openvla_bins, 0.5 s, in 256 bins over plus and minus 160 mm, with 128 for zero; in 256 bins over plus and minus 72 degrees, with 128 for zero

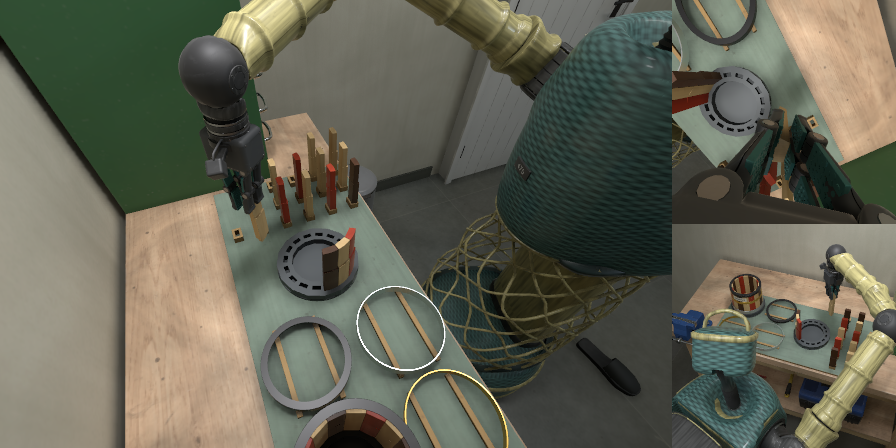R -166 -51 610, -2 65 76, -92 -32 25, 13. Base. Camera 653, 1 -65 -76

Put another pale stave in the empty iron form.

183 163 101 127 183 192 16 128 128 128
